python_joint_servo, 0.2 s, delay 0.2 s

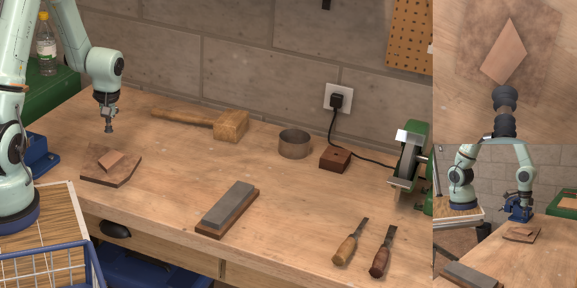R joints 38 26 -1 129 1 24 -39, 535 -365 115, 0 0 -100, 0 100 0, 40. Camera -1161 -51 1084, 81 -30 -51, -33 -94 4
arm.servo_j([0.657, 0.460, -0.017, 2.260, 0.018, 0.421, -0.688])
arm.gripper.move(0.040)

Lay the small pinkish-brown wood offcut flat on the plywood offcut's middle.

arm.servo_j([0.657, 0.419, -0.017, 2.253, 0.016, 0.471, -0.687])
